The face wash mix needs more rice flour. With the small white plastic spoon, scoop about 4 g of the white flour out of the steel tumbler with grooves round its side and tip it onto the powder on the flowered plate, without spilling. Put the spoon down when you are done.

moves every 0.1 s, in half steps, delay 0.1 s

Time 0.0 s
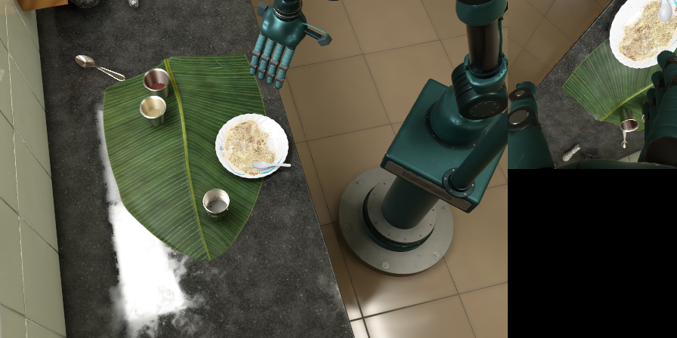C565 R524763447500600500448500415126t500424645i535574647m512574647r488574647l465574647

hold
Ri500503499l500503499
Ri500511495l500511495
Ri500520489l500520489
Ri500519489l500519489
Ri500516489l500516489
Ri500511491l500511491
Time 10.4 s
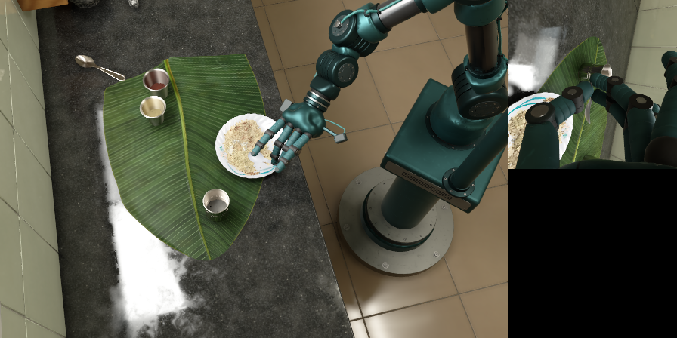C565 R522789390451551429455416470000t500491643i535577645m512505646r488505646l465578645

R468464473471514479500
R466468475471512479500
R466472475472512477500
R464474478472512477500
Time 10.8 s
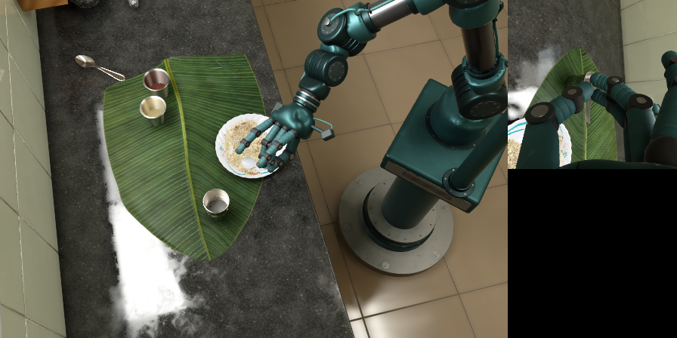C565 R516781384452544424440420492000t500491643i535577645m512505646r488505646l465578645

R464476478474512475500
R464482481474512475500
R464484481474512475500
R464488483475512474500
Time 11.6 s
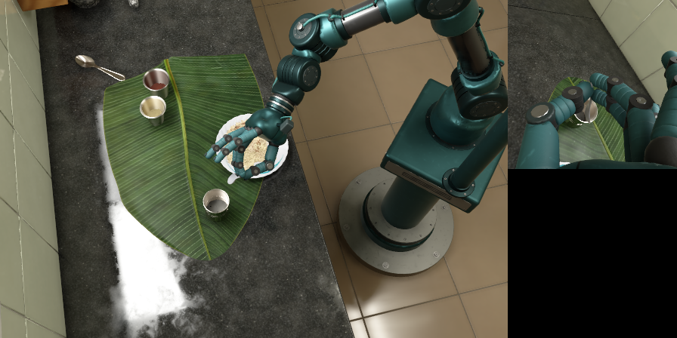C565 R501773376452533418417452529000t500491643i535577645m512505646r488505646l465578645

R462512487476510475500
R468526489478510476500
R474542491481508482500
R484536494488506490500
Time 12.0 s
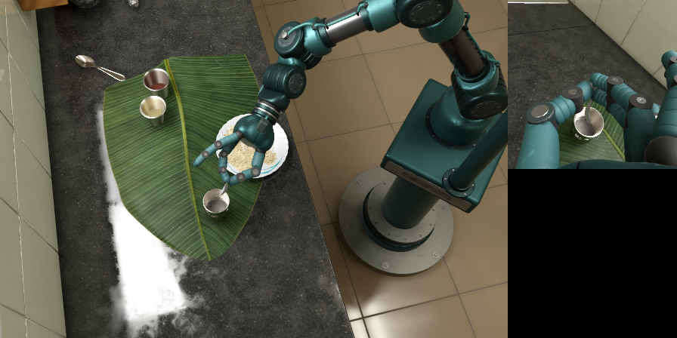C565 R493776373452528417413473541000t500491643i535577645m512505646r488505646l465578645

R491518498
hold
hold
hold
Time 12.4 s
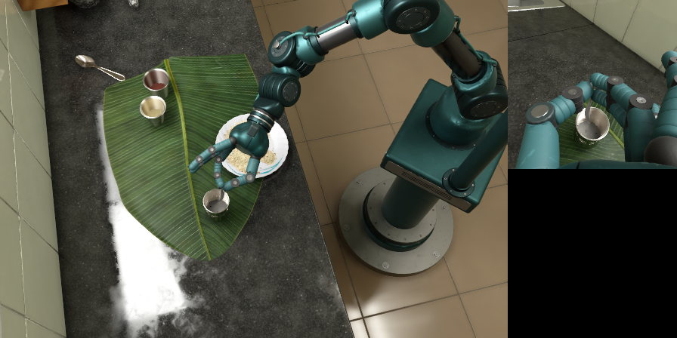C565 R491781372451526417413479545000t500491643i535577645m512505646r488505646l465578645

R498526499500500497500
R494552498498500496500
R493572499498500496500
R496568502498500496500
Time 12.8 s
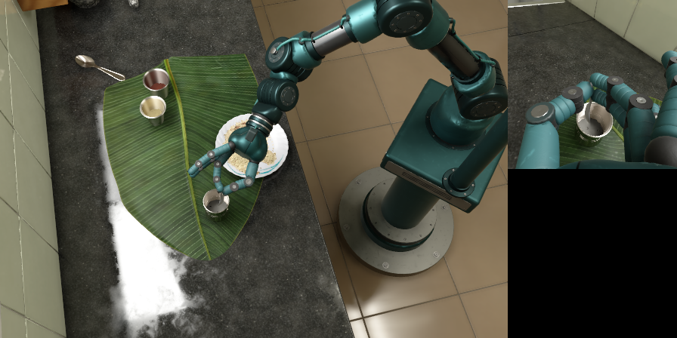C565 R490787372451526417413481545000t500491643i535577645m512505646r488505646l465578645

R499560502
R501546498
R501532498502500501500
R503522500502500504500
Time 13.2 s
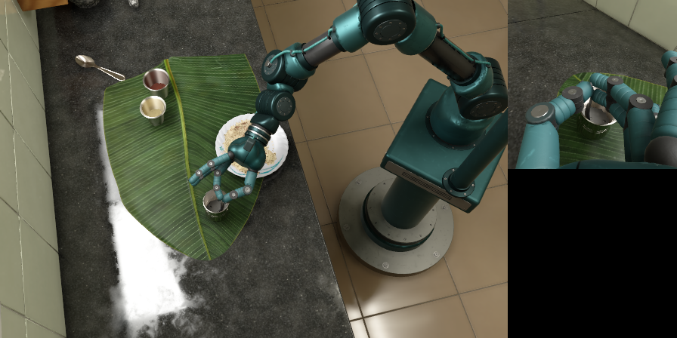C565 R490799372452526416413482545000t500491643i535577645m512505646r488505646l465578645

R503514500502500504500
R504510498502500504500
R501504498
hold
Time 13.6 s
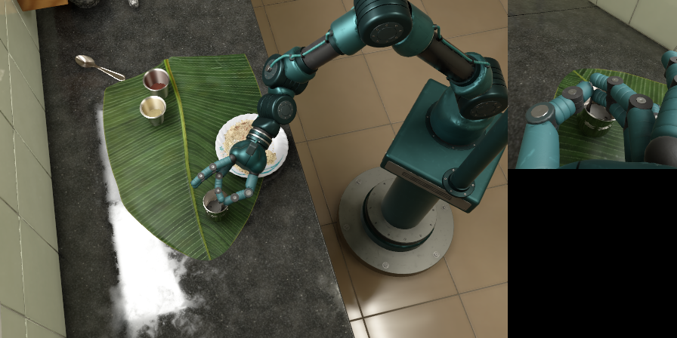C565 R491801372451526417413479545000t500491643i535577645m512505646r488505646l465578645

hold
hold
R503502500500500503500
R504500498504500508500
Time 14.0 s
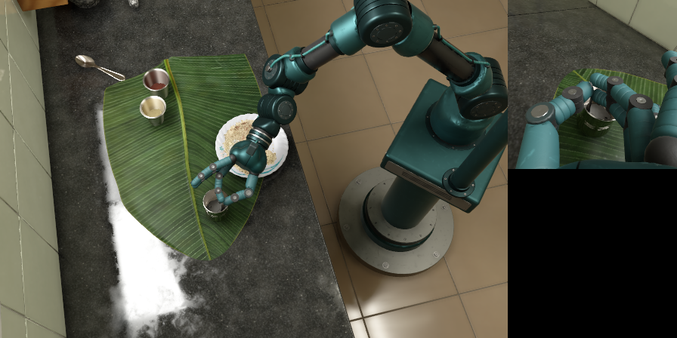C565 R491801372451526417413479545000t500491643i535577645m512505646r488505646l465578645

R505502497507500516500
R508504496510500526500
R507506498511500530500
R504506498510500526500
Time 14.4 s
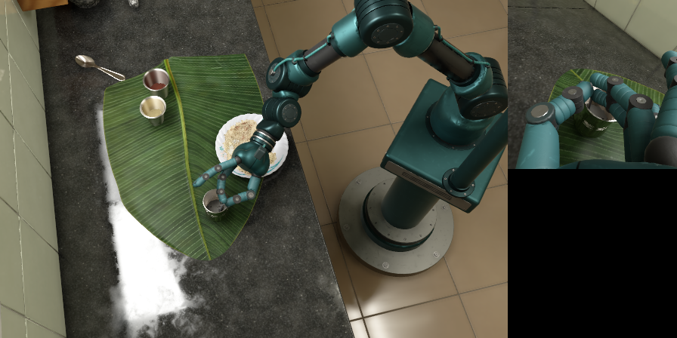C565 R492802371447523418417465543000t500491643i535577645m512505646r488505646l465578645

R493504502
R484500507500500497500
R480498509
R484498507
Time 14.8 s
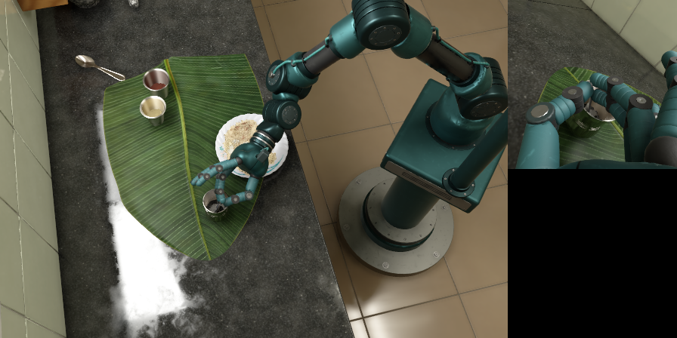C565 R490802372446522419419459542000t500491643i535577645m512505646r488505646l465578645

R486502504
R489500504500500503500
R492500504
R495498503500500503500
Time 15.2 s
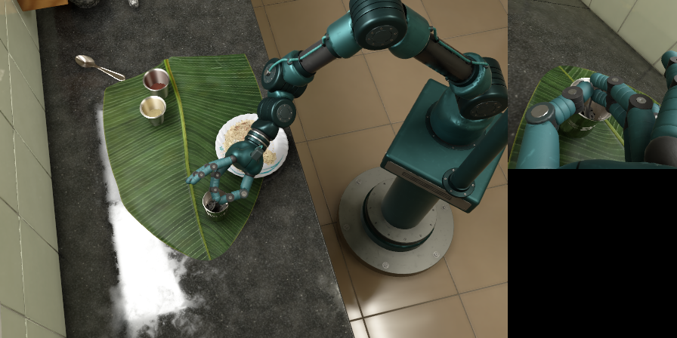C565 R487802373446521419420458542000t500491643i535577645m512505646r488505646l465578645

R501498498504500508500
R505498497505500512500
R509498495506500515500
R510498498506500515500
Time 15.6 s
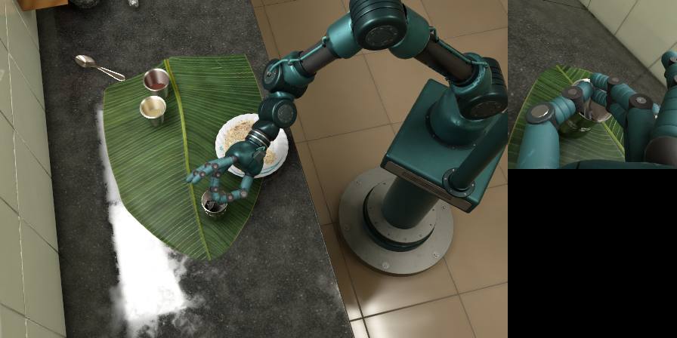C565 R488802373445520419422452541000t500491643i535577645m512505646r488505646l465578645

R511498496509498518500m500484492r500482490
R512498495512494520500
R514500493512492520500
R512500495512494520500
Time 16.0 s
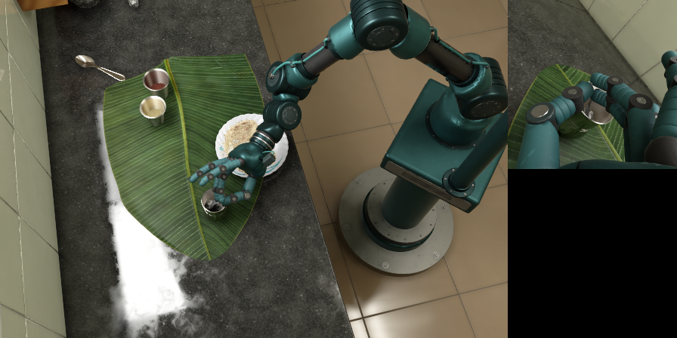C565 R490801372444518419429440536000t500491643i535577645m512505646r488505646l465578645

R512502495512494520500
R512504495513494521500
R514506496513496521500
R514504496512496520500
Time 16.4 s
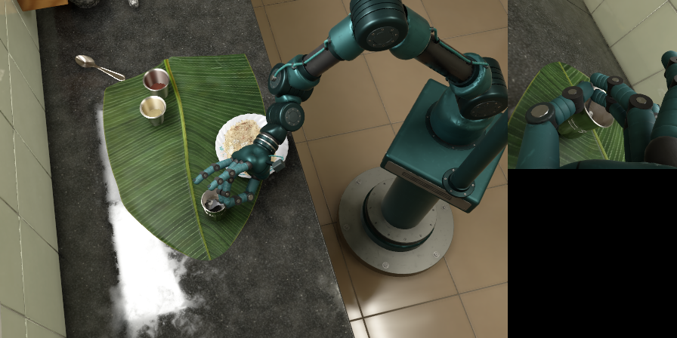C565 R493802371445517418437427527000t500491643i535577645m512505646r488505646l465578645

R511500496511498522500
R511498496511498522500
R511498496509500520500
R509496495507500519500
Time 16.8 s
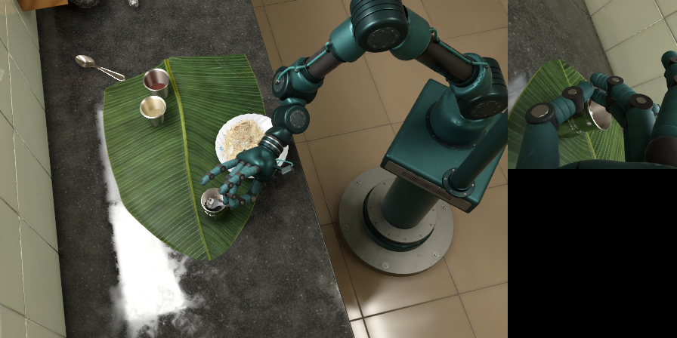C565 R495802370444515418449416520000t500491643i535577645m512506646r488505646l465578645

R509498495507500519500
R508498496506500521500
R511496496509500523500
R511490496510500526500
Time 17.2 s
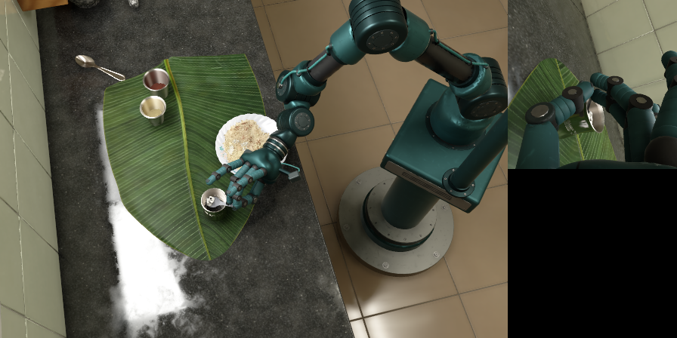C565 R498801369442510419464408515000t500491643i535577645m512506646r488505646l465578645

R512482495511500527500
R512482495510500526500
R508486496506500518500
hold
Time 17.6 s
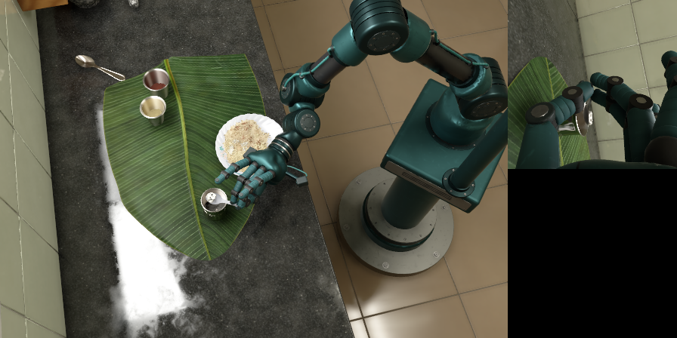C565 R500798368440505420480402509000t500491643i535577645m512506646r488505646l465578645

Rm500483491
hold
hold
hold
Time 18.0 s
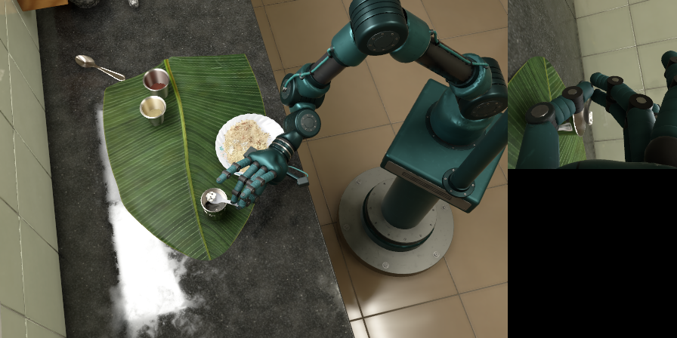C565 R500798368440504420481402509000t500491643i535577645m512505646r488505646l465578645

hold
R509494510504502508500
R521486525507504516500
R529484540507504516500
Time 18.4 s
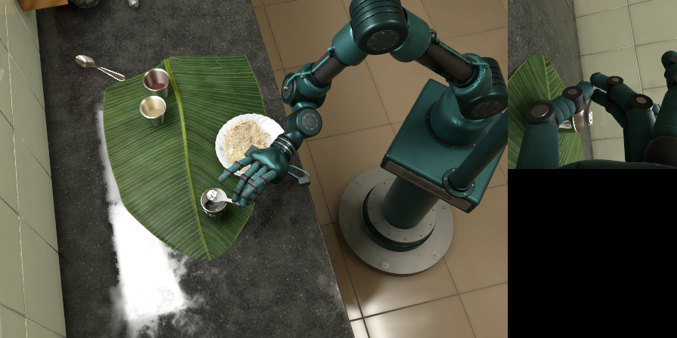C565 R501797370439504420485401507000t500491643i535577645m512505646r488505646l465578645

R534490549507504514500
R540496562506504508500
R545500571507502504500
R549502579507502501500
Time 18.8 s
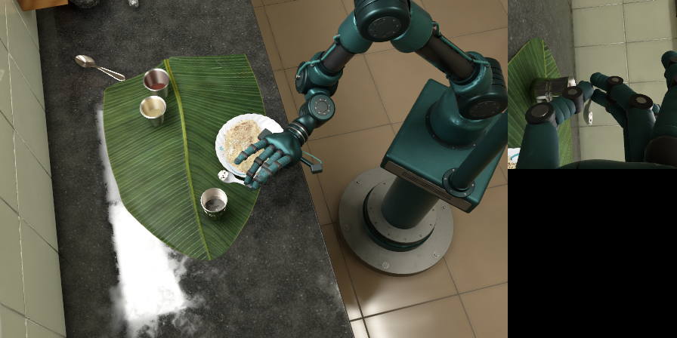C565 R509795381437503423493400503000t500491643i535577645m512505646r488505646l465578645

R549506579505502497500
R547512578506502489500
R544520578509500486500
R541530573508500481500
